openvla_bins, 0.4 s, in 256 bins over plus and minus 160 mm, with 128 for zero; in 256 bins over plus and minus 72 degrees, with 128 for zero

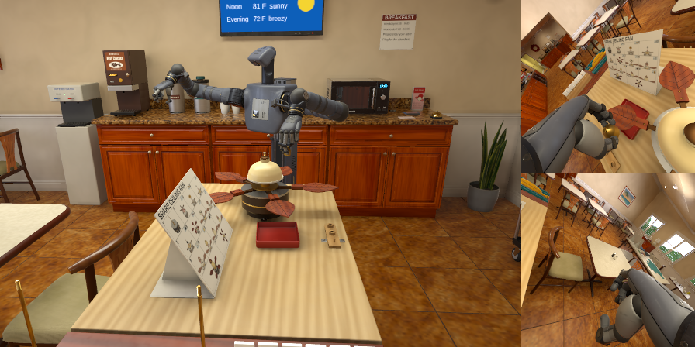R -543 -385 1992, -10 98 19, -63 8 -77, 29, tips 16 16 107, 16 77 108, 6 44 74, -10 40 66, -22 39 59. L 102 -93 1424, 2 95 31, 41 -29 86, 18, tips 15 -28 124, 24 -59 125, 6 -63 125, -11 -43 56, -22 -42 51. Base. Camera 1437, -1 -95 -32

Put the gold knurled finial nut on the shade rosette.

128 128 128 128 128 128 79 128 128 128 128 128 128 128 128 128 128 128 128 128 128 128 76 110 188 128 141 133 9 128 128 128 128 128 128 128 128 128 128 128 128 128 128 128 128 128 128
